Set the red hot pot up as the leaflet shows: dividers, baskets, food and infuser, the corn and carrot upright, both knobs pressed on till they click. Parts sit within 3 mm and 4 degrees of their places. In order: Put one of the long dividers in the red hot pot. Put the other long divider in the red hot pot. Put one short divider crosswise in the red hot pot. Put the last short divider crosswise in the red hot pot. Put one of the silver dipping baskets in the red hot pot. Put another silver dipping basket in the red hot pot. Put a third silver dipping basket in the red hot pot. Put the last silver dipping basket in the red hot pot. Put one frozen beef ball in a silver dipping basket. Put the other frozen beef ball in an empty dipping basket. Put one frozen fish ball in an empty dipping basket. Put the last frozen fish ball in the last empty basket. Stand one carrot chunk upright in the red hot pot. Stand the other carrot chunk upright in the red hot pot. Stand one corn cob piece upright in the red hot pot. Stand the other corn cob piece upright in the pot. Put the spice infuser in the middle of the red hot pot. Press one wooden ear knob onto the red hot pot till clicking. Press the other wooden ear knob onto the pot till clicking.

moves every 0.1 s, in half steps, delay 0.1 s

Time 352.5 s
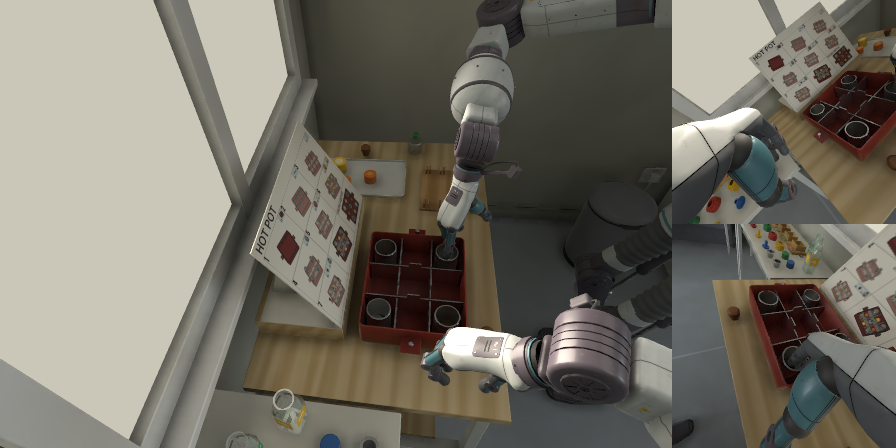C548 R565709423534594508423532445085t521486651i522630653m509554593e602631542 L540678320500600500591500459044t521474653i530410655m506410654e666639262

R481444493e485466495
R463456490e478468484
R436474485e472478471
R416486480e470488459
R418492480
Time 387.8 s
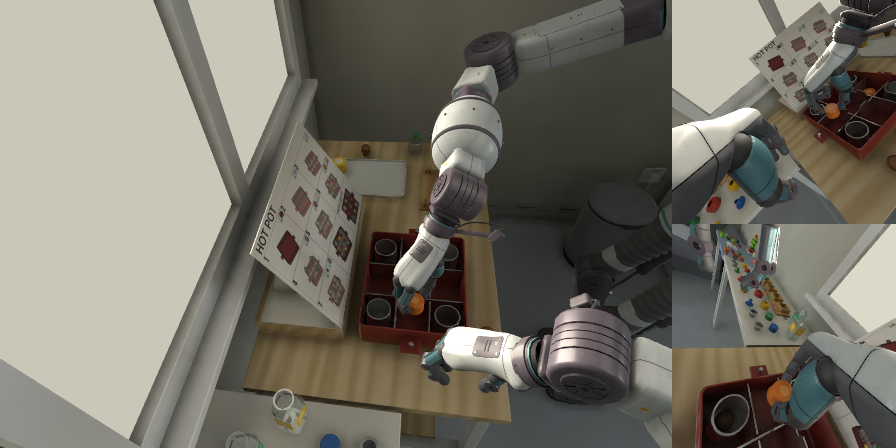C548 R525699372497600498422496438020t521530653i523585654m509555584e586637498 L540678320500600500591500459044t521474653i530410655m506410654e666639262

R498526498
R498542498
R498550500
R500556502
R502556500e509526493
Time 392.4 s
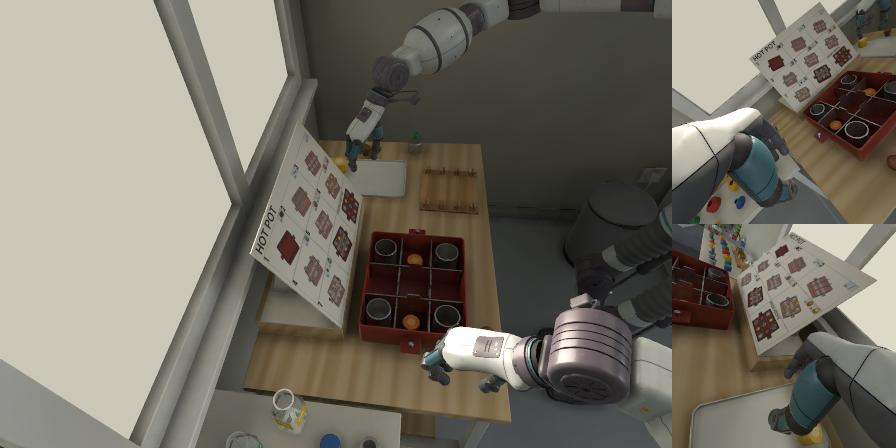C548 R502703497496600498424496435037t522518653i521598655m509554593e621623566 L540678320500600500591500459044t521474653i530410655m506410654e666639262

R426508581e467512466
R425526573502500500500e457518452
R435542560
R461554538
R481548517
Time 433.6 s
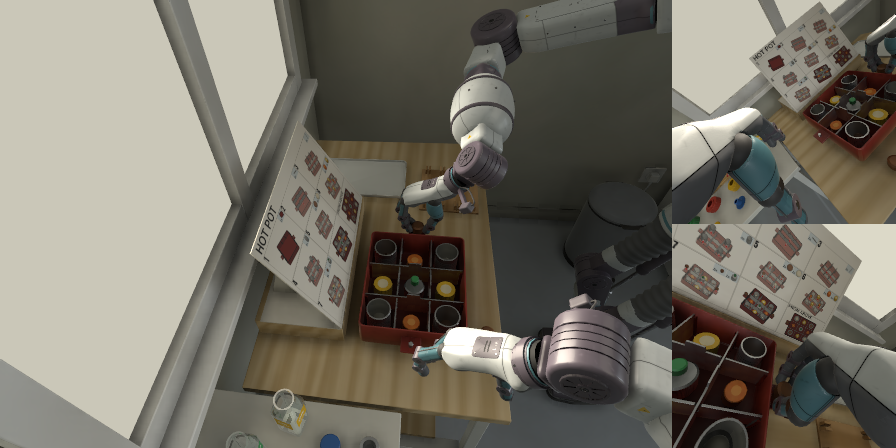C548 R536709434498600501409498542021t522536653i533577655m508578654e597637530 L540678320500600500591500459118t522511653i533374655m509372655e666639262

hold
hold
hold
hold
R502498502t502527491i498485495m500488495 L508506512500508500500t500491502i500501500m501502500
R502500502t501508498i500496499m500496499 L514514523500516500500t500488502i500505500m501506500
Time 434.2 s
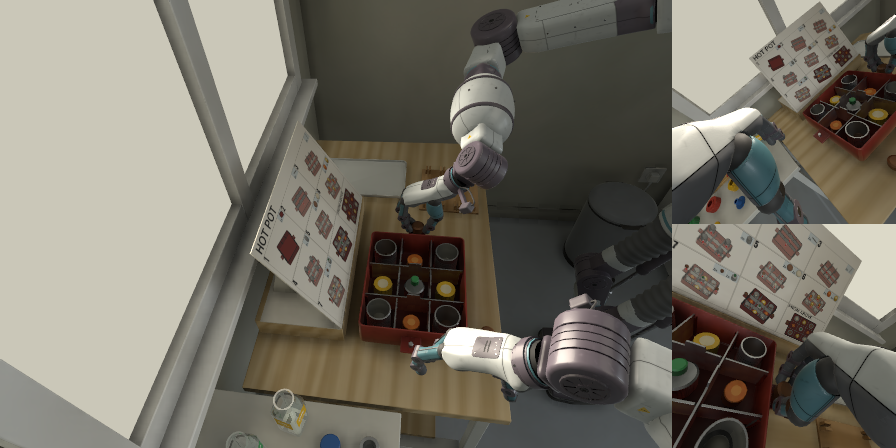C548 R536709434498600501409498542021t522536653i533577655m508578654e597637530 L540679320500600500591500458119t522514652i533373655m509370655e666639262

Rt500499500i500501500m500501500 L521522532500524500500t500486501i501507500m500509500
L524524537500530500500t499488500i501506498m500510500
Ri499500500 L526528541500532500500t499489500m500510500
R500496500t500499500i499500500m500501500 L527528543500532500500t500490500i500504499m500510500
R500472500t500497500i499503500m500503500 L527528543500534498500t500490500i500507500m500510500
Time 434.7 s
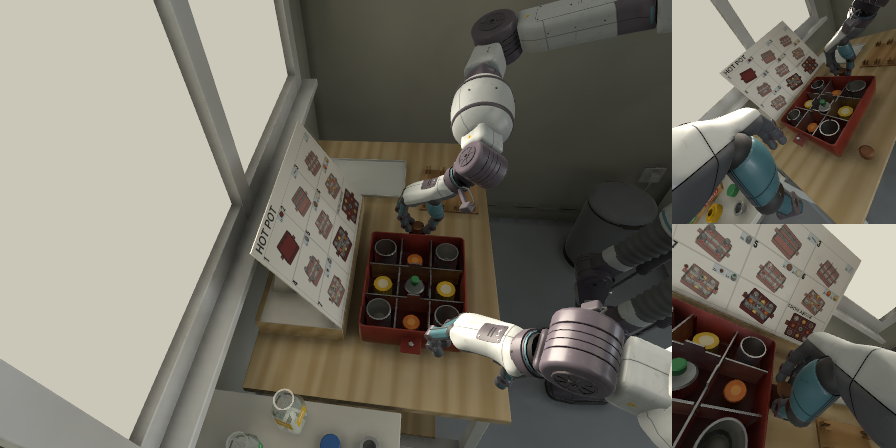C548 R536709434498600501409498542026t522534653i534580655m509580654e597638530 L546685329499600499578500437089t521493653i534385654m509384655e666639262

R502444502t500494500i500508499m500508500e492472509 L528528541502534498500t500489500i500509500m500511500
R505416507t499494500i500509499m500508500e491456517 L528528541502532500500t500490500i500510500m500511500
R512406514t499500500i500502500m500501500e496452524 L527530543502532500500t500491500i500510500m500511500
R520402528500498500500t500499500i500501500m500501500e504452537 L527528543500532500500t500492500i500511500m500511500
R530414541500494498500t500498500i500502500m500503500e515454553 L526528541500534498500t500499500i500511500m500506500
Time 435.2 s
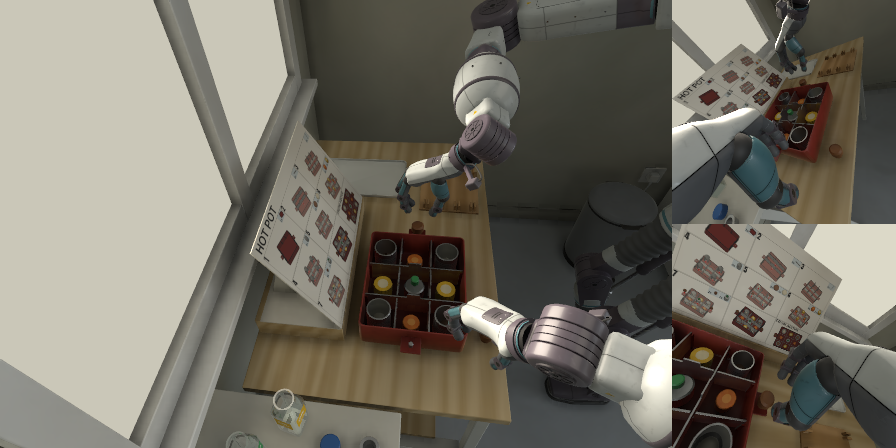C548 R538691436497600501409497542038t521529653i533587655m509587654e596630533 L553692340499600500556500417057t521478653i534399655m509402655e664639262

R536436551500484498500t500497500e531458570 L526528539500534498500t500499500i500505500m500505500
R539454555500472498500e547460583 L522522536500532500500t500498500i500505500m500504500
R548474565500464498500e565466598 L521524534500532500500i500501500m500502500
R554486574498462498500e581470607 L519522530500534498500t500501500i500501500m500501500
R556494576498462498500e594474605 L516520527500534498500t500499500i500501500m500501500
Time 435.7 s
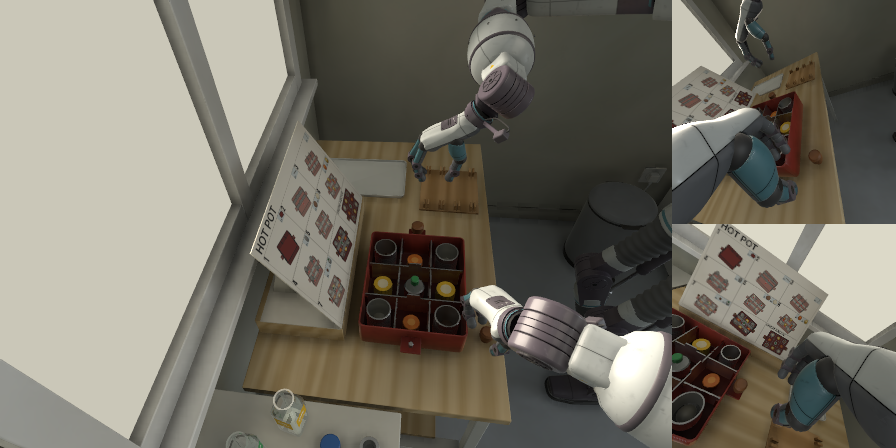C548 R548678450498600501402497521044t521526653i533590654m509590654e606619552 L559699350499600500528500404046t521475653i534409655m509409655e658641264

R554498574498464498500e597474596 L514518525500532500500t501492499i500504500m500504499
R550502565498466498500 L514520523500532500500t500499500i500501500m500501500
R545504558498470498500 L516524523500530498500m500499500
R538502551498482498500 L519538532500520498500
R531504544 L526556541
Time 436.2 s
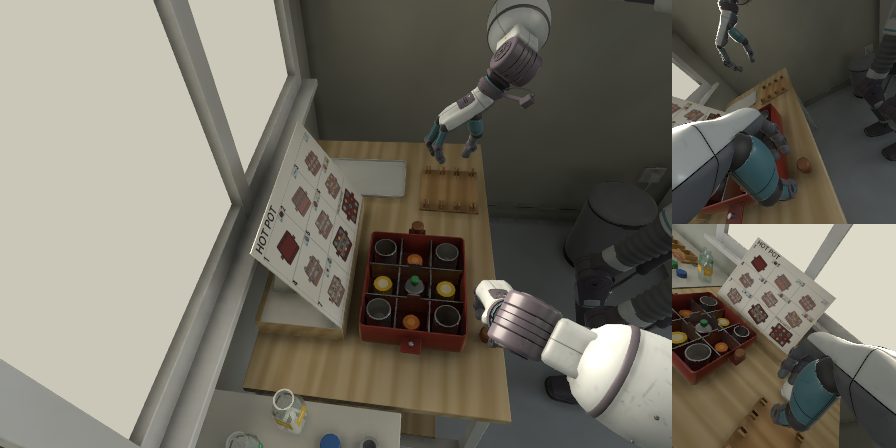C548 R562678467498600500400498492044t521526653i533590654m509590654e630613575 L563705356499600500500500400043t521473653i534410655m509410654e652647268

R518502525 L523558534
R507500509 L513544520
L503526507
hold
hold
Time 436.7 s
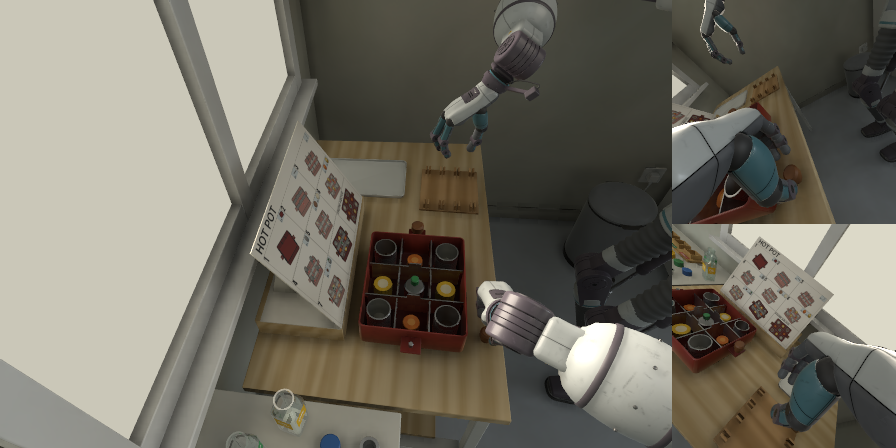C548 R565678472499600500400499491044t521526653i533590654m509590654e638613581 L567716363500600500499500400044t521474653i534410655m509409654e653654272

hold
L500514500
L498528500t500498500i500502500m500502500
L498536500t500495500i500505500m500505500
L498532500t500495500
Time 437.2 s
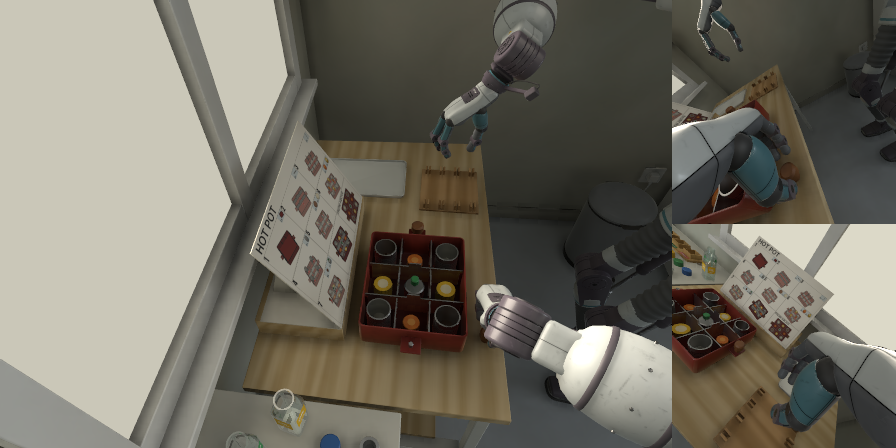C548 R565678472499600500400499491044t521526653i533590654m509590654e638613581 L567720363500600500499500400042t521473653i534411655m509411654e653656273

L500520500t500495500i500505500m500505500
Lt500496500i500505500m500505500
Lt500496500i500505500m500505500
Lt500496500i500505500m500505500
Lt500496500i500505500m500505500
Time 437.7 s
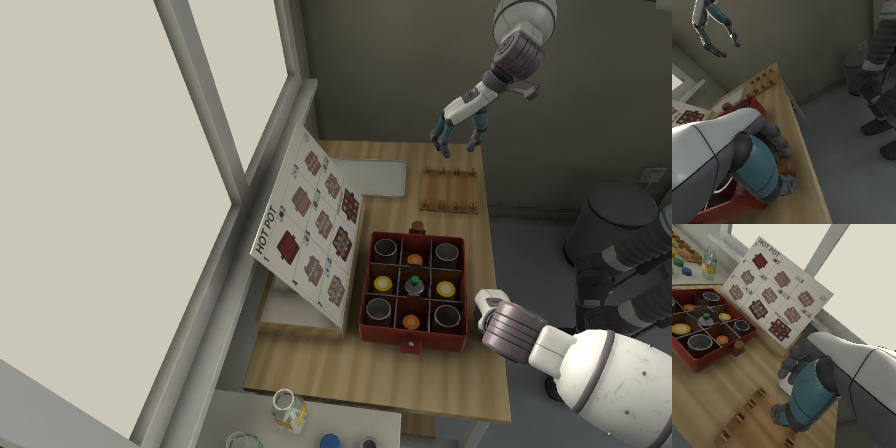C548 R565678472499600500400499491044t521526653i533590654m509590654e638613581 L566723362500600500499500400027t522466653i534419655m509419654e654658274

Lt500497499i500502499m500501499
Lt501489497i499504498m500504498
Lt502481495i499507498m499507497
Lt502479494i498509498m499509497
Li498511497m499510496
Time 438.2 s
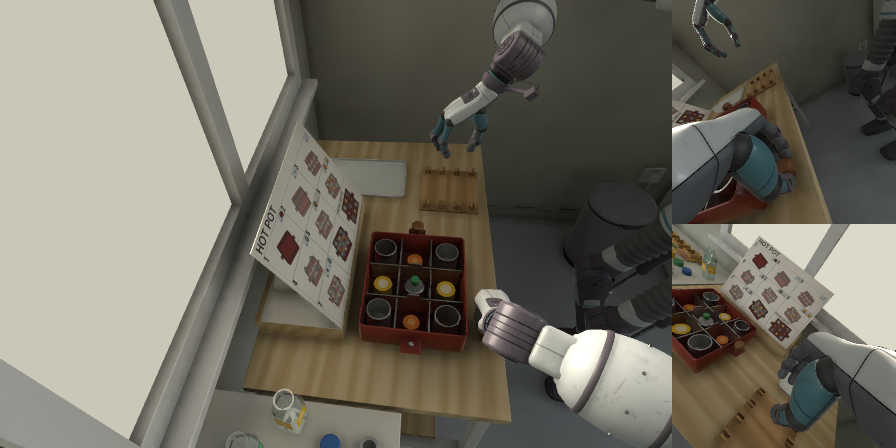C548 R565678472499600500400499491044t521526653i533590654m509590654e638613580 L566723362500600500499500400023t522464653i534420654m509420654e654658274

L500496500m500511496
L500470500t501481494
L498440500
L490412496
L485404493500498500500
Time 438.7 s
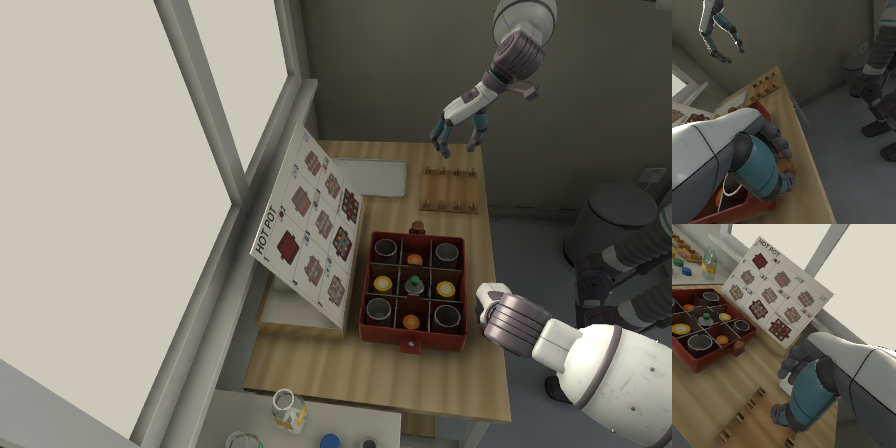C548 R565678471499600500400499491044t521526653i533590654m509590654e638613580 L566715362500600500499500400022t522463653i533421654m509421654e653655272

L479420492500486500500
L479448490500474500500
R500500500 L483472493500466500500
L483482493502462500500e522492491
L483488493502462500500
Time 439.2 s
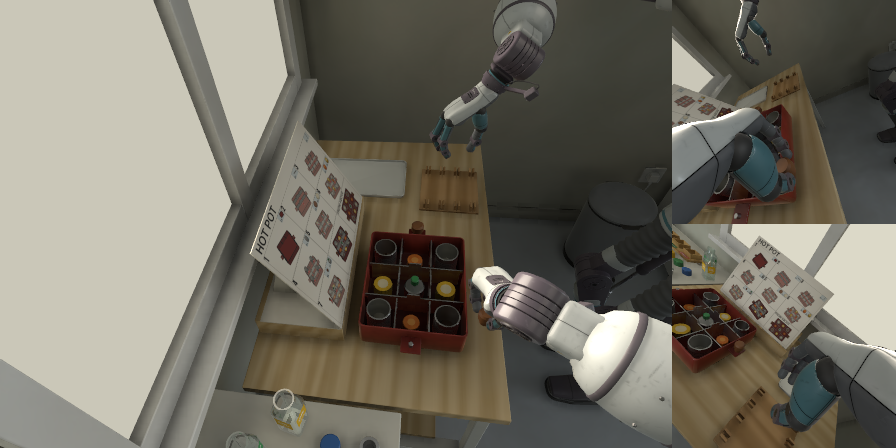C548 R565678472499600500400499491044t521526653i533590654m509590654e638613581 L561699360499600499518499402022t522463653i533421654m509421654e652646268

L483492493500462502500
L479494492500460502500
L477496492500460502500
L475498490500460502500
L475500490500462502500
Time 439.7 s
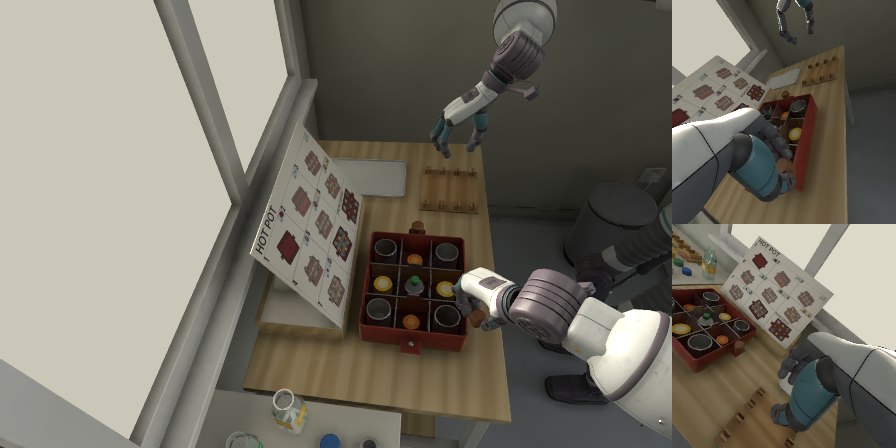C548 R565678472499600499400499491044t521526653i533590654m509590654e638613581 L556697358499600500552500414022t522463653i533421654m509421654e657646266

L473500491500462500500
L473500491500462500500e510534516
L473500493500460502500
L473500493500460502500
L469500493500460502500
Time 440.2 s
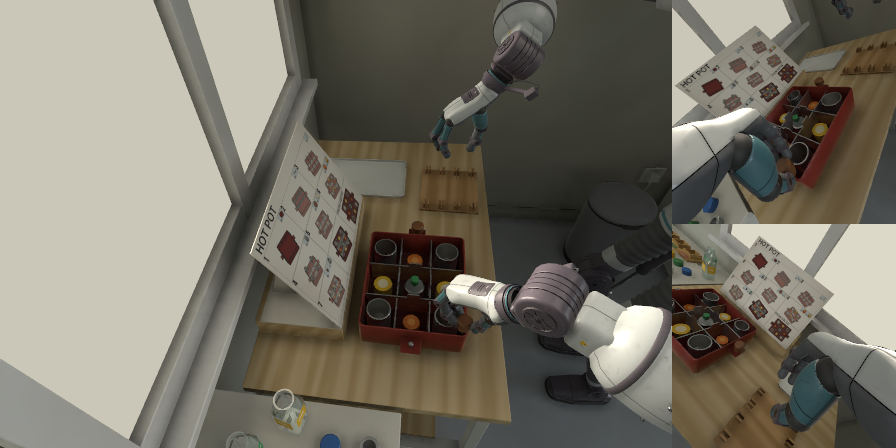C548 R565678472499600500400499491044t521526653i533590654m509590654e638612581 L549697356499600500578501438022t522463653i533421654m509421654e659652270

L465500492500462502500
L461500493500462502500t500481494i499511497
L452500494498460502500
L448500495498460500500
L450502496498462500500
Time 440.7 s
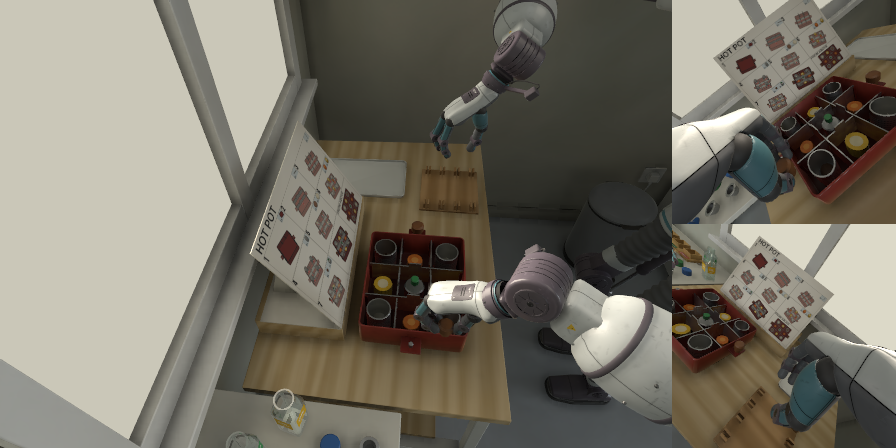C548 R565678472499600500400499491044t521526653i533590654m509590654e638612580 L538697354499600500595501470022t521464653i534422654m509421654e656663277

L454502498500462502500
L460504499500460502500
L464506500498462502500
L466512498498468502500
L468528499498480500500
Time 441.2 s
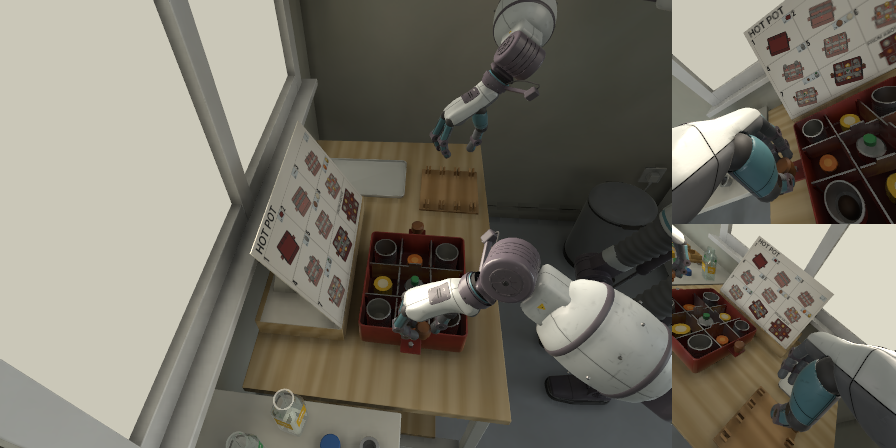C548 R565678472499600500400499491044t521526653i533590654m509590654e638612580 L527698353498600500600502504022t521464653i534422654m509421654e647675290

L474538500
L486530500
hold
hold
hold
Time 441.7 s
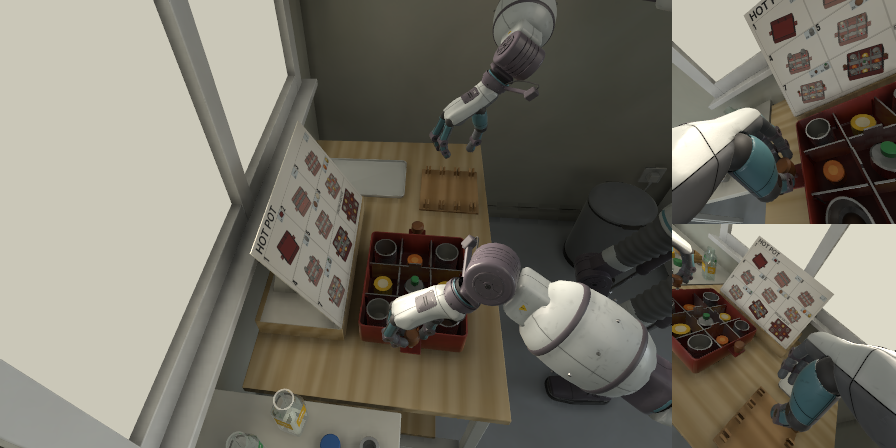C548 R565678472499600500400499491044t521526653i533590654m509590654e638612580 L523704353499600500600501510022t521464653i534422654m509421654e644679295

L500506502500500502500
L500512502
L502516502
L502514500
L500510500
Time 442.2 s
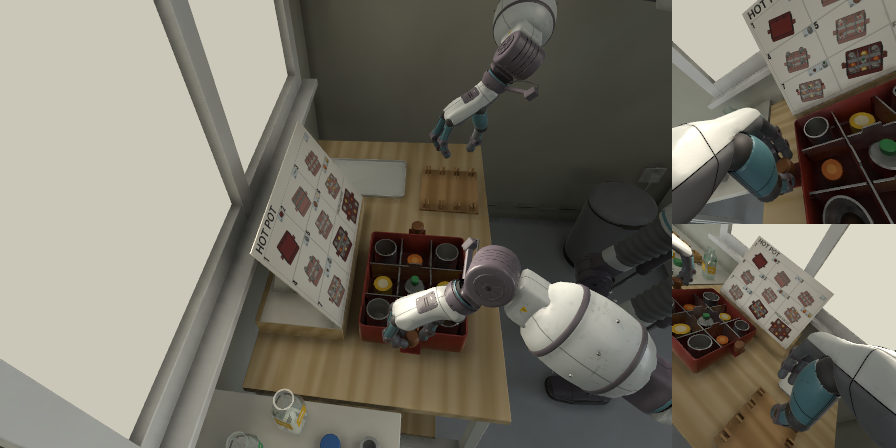C548 R565678472499600500400499491044t521526653i533590654m509590654e638613581 L523706354498600500599502510022t521464653i534422654m509421654e645680295

hold
L500504500
hold
L500500500t502476492i498512496m500512495
L500508500t504465487i497518494m499518493
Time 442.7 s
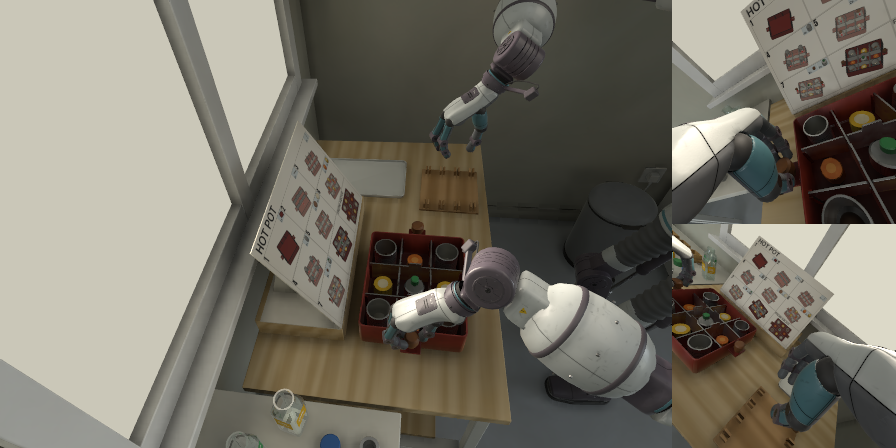C548 R565678472499600500400499491044t521526653i533590654m509590654e638613581 L523707353498600499599502510022t521464653i534422654m509421654e645680295

L500516500t504464486m499518492
L500522500t504463485i496519493m499519492
L500520500
L502518500
L502518500500500498500
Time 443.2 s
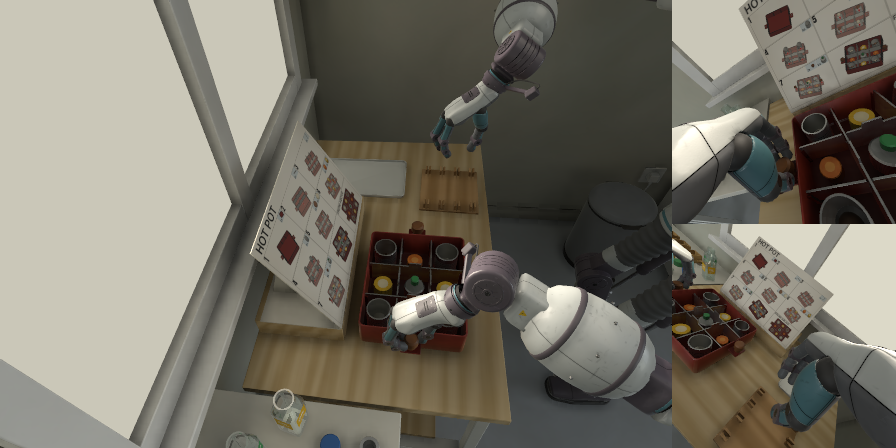C548 R565678472499600500400499491044t521526653i533590654m509590654e638612581 L523709353497600499599503510021t521463653i534422654m509421654e646681296

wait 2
L500510500
L500502500
L500498500
L502494500
hold
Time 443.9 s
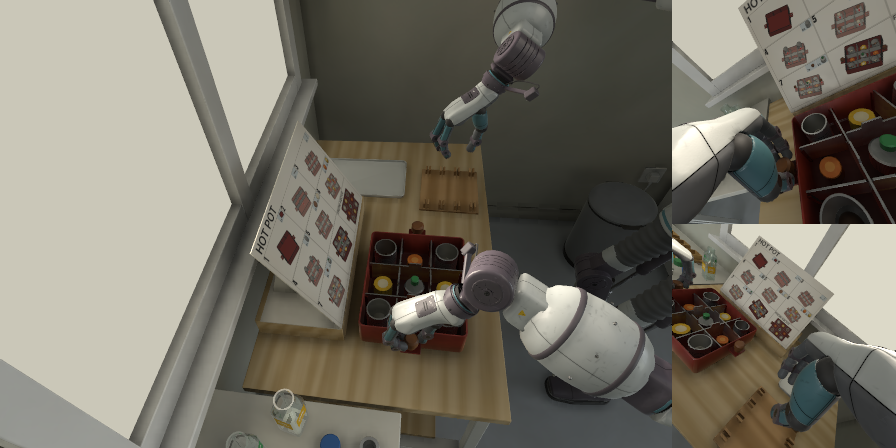C548 R565678472499600500400499491044t521526653i533590654m509590654e638613581 L523709353498600500600502510021t521463653i534422654m509421654e646681296

hold
L502496500t503471490i498514495m499514494
L502500500t501490498i499505499m500505499
Lt500501500i499500500m501500500
Li500499500m500499500
hold
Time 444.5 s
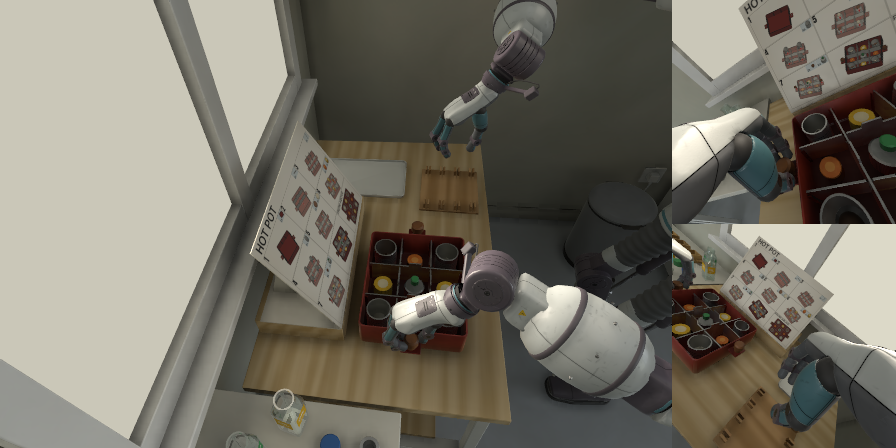C548 R565678472499600500400499491044t521526653i533590654m509590654e638612581 L523709353498600500600502510024t521464653i534421655m509419655e646681296

L500496500t500501500i500500499m500500499
L500474500t500503500i499498500m500498500
L500446498t500507500i499494500m500494500
L503420494t500507500i499491500m500492499
L506408487t500501500i500498500m500499500
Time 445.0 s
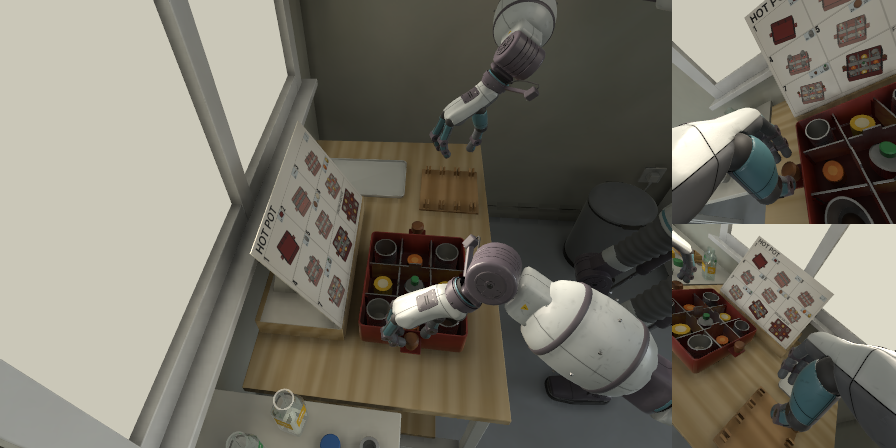C548 R565678472499600500400499491044t521526653i533590654m509590654e638612581 L523702353498600500600502510035t521469653i534415655m509414655e644679295

L512404476t500502500i500498500m500499500
L518412465500504498500t500503500i500498500m500498500
L521434457500516498500
L524456453500530498500
L527476446500536498500
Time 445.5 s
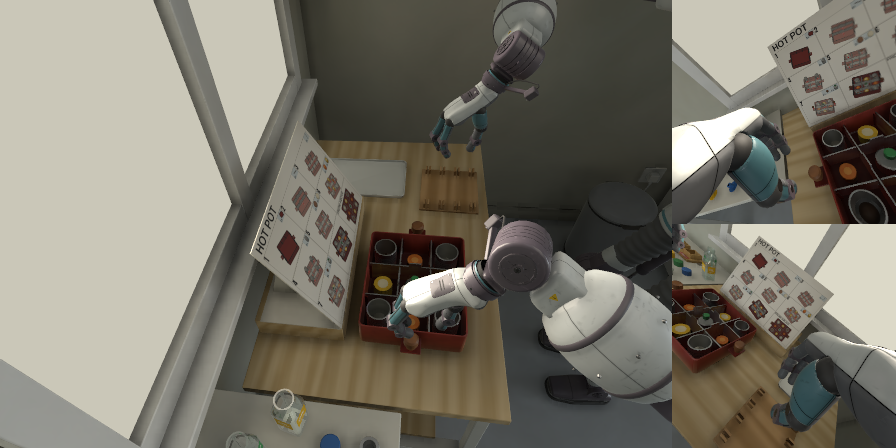C548 R565678472499600499400499491044t521526653i533590654m509590654e638612581 L527681345498600500600502502043t521474653i533410655m509410654e642670287

L531486438500536498500
L531494436500536498500
L531498438500536498500
L528502444500534498500
L525502449500530498500
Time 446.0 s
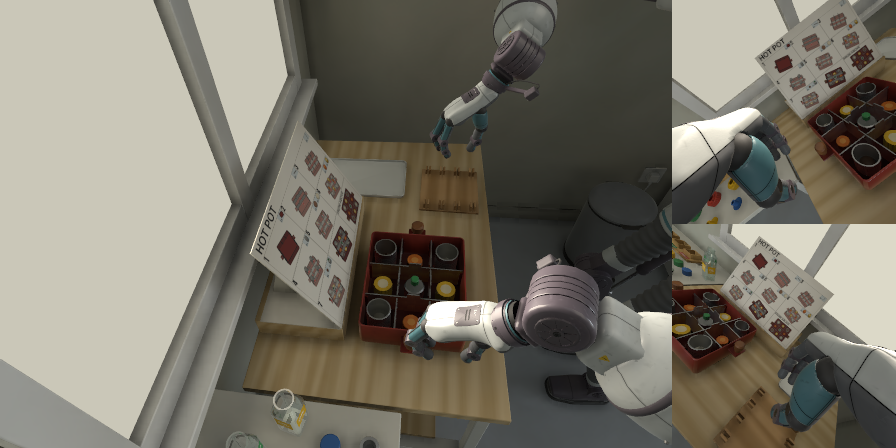C548 R565678472499600499400499491044t521526653i533590654m509590654e638612581 L535678330499600500595501469044t521474653i533410655m509409654e656657273

L524502455500520498500
L521502459
L513504474
L506502489
hold
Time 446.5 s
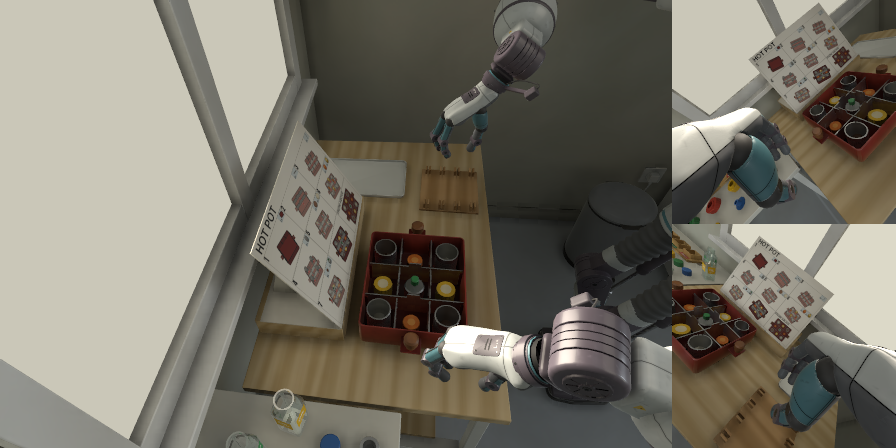C548 R565678472499600500400499491044t521526653i533590654m509590654e638613581 L540678320499600500591500458044t521474653i533410655m509409654e665654270

hold
hold
hold
hold
hold
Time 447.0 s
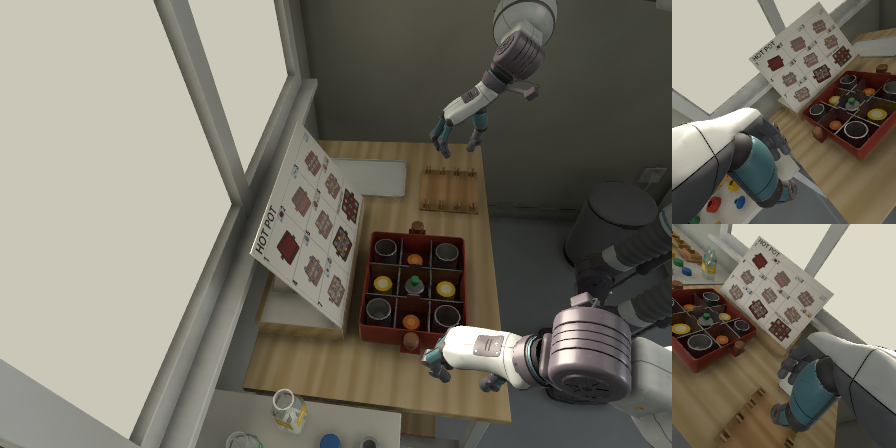C548 R565678472499600500400499491044t521526653i533590654m509590654e638612581 L540678320500600500591500459044t521474653i533410655m509409654e665654270

hold
hold
hold
hold
hold
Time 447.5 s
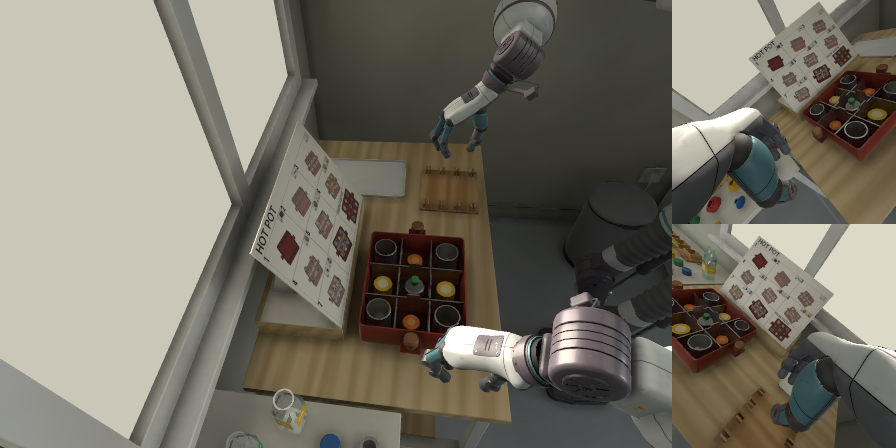C548 R565678472499600500400499491044t521526653i533590654m509590654e638612581 L540678320500600500591500459044t521474653i533410655m509409654e665654270

done
